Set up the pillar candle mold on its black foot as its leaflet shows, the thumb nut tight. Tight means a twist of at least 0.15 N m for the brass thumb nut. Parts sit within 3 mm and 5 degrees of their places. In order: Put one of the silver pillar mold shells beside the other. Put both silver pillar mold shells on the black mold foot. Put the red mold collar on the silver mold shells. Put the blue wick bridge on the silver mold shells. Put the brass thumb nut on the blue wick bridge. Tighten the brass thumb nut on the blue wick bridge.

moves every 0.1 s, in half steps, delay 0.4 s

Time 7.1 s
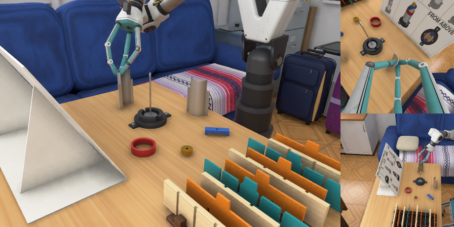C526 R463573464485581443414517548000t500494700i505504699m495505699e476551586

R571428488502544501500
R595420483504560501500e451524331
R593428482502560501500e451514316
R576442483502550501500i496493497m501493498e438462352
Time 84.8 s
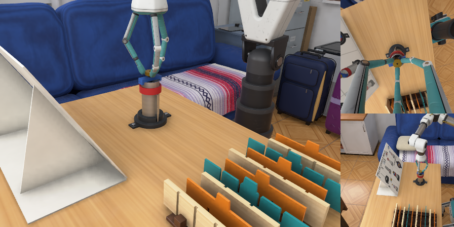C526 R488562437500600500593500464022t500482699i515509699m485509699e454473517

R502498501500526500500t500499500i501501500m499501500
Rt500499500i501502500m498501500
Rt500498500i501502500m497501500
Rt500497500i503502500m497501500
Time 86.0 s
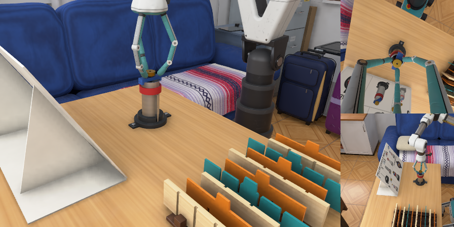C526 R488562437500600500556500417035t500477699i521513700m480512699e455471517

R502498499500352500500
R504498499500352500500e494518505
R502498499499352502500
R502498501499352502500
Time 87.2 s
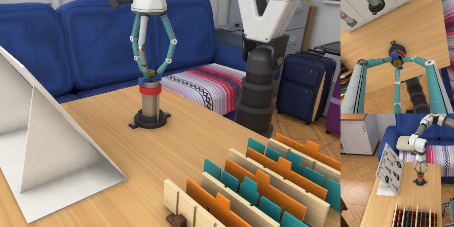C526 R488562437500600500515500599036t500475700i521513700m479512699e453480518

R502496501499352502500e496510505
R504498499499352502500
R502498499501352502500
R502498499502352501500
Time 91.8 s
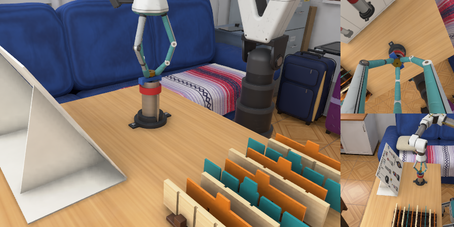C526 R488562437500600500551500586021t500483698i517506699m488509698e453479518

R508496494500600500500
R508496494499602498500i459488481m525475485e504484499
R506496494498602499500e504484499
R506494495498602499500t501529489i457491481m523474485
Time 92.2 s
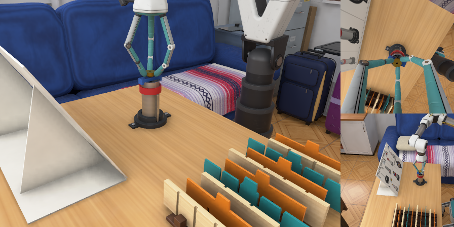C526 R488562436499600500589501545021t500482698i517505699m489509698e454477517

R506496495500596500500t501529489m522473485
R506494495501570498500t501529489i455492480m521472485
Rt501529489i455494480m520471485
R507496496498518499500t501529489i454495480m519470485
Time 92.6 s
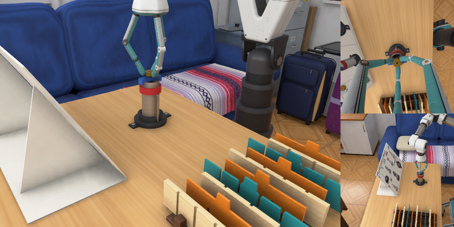C526 R488562436499600500599501483021t500482698i519503699m490509698e455474516

hold
Rt501529489i453496480m518469485
hold
Rt501529489i452497479m517467485
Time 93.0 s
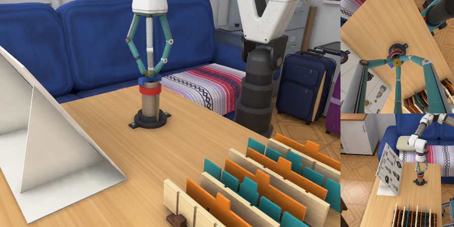C526 R488562436500600500586500450021t500482698i519503699m491510698e455473516

Rt501529489
Rt501515495i475495491m512487494
Rt500501500i500500501m501500500
Rt500499500i501501500m499501500
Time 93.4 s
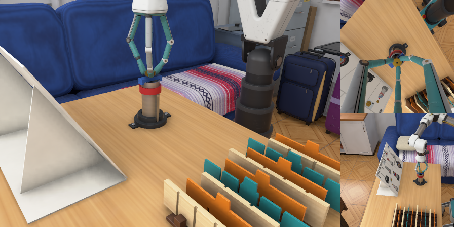C526 R488562436499600500586500448021t500482698i519503699m490509698e455473516

Rt500499500i500502500m498501500
Rt500500499i500503499m497501500
Rt500500499m497502500
Rt500499499i502502500m497502500
hold
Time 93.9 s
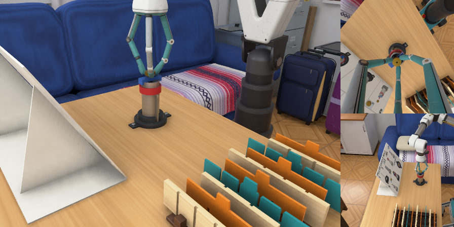C526 R488562435500600499585500448025t500479699i522502699m490510698e455473516

hold
Rm499500500
hold
hold
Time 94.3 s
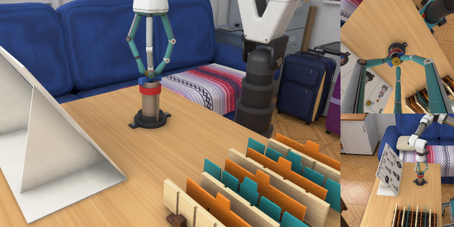C526 R489562435500600499585500448031t500475699i523505699m486512698e455473516

R501496502t500498501i501504501m495501501
R501496504t500497501i500506500m493501501
R500496506
R498498508t500501500i499503500m496501501
R498494506t500501500i500502500
R501486502
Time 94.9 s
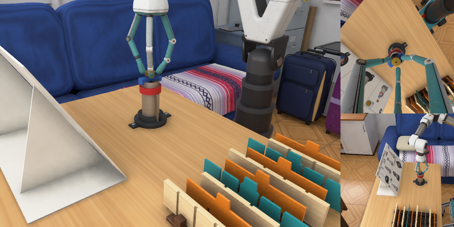C526 R489562435500600499585500448034t500475699i523507699m484512698e455473516

R504466501
R504448501t500497500i503502500m497501500
R505430504498500501500t500491500i507505500m492504500
R508420509493500504500t500486500i512507500m488507500
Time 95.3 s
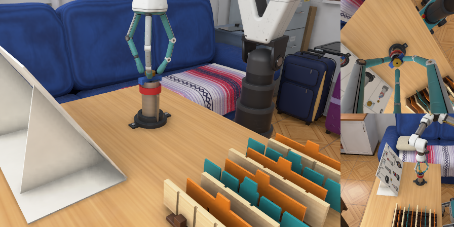C526 R488561437500600499585500448040t500474699i523513699m478514700e454472518

R514418517485500508500m490506500
R517424526478500512500t500494500
R522442532472500517500
R521464536469500518500
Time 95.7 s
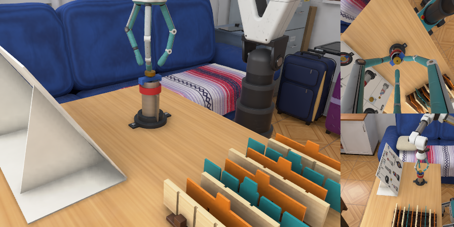C526 R488553437499600498585500448052t500467699i528516699m473516700e455468520

R522482532470500516500e499478571
R520492529473500515500e497488564
R516496522480500511500e499492546
R512498514487500509500
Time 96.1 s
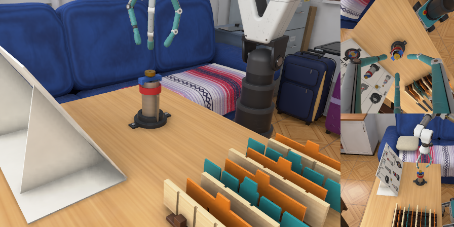C526 R490542440492599486585499448069t500459699i535520699m465521700e455462531

hold
hold
hold
hold
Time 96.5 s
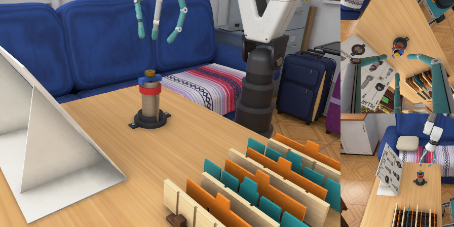C526 R492541444485595472585498448069t500459699i535520699m465521700e455460537

hold
hold
hold
hold
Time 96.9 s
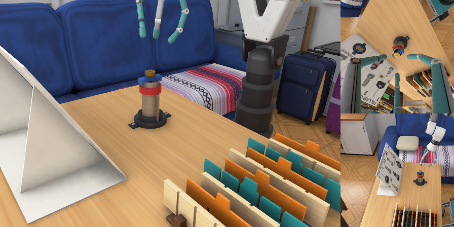C526 R492540444484594470585498448069t500459699i535520699m465521700e455460539

hold
hold
hold
hold
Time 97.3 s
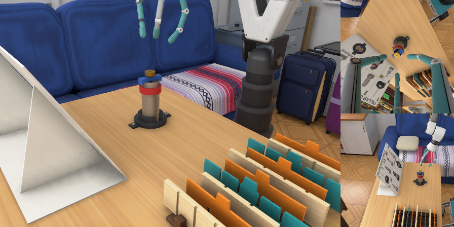C526 R492540444484594470585498448069t500459699i535520699m465521700e455460538

hold
hold
hold
hold
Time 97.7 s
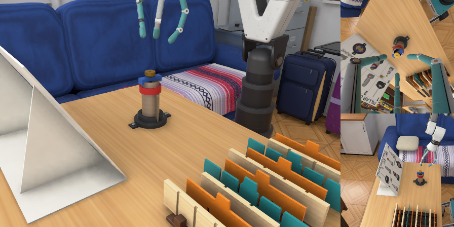C526 R492540444484594470585498448069t500459699i535520699m465521700e455460538

done
